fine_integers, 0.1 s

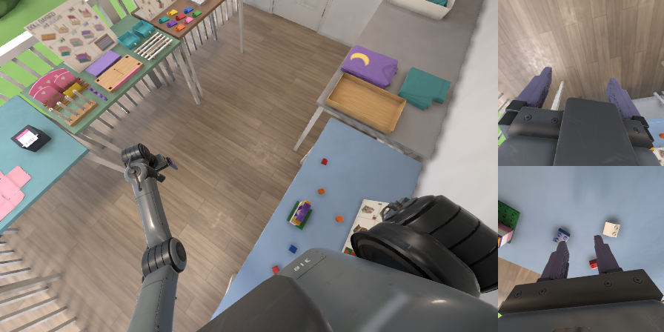R -83 -149 869, 0 0 -100, -93 36 0, 44. L 607 188 980, 0 0 -100, 0 -100 0, 94. Base. Camera 205 -28 1730, 27 -17 -95, -53 -85 0
-8320,-14902,86885,17738,-25917,46,4355,60696,18810,97970,31413,1,-2,9400,0,0,0

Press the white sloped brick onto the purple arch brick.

-11634,-12469,84285,15886,-27089,45,4355,60680,18819,97954,31416,1,1,9400,-11,5,-3
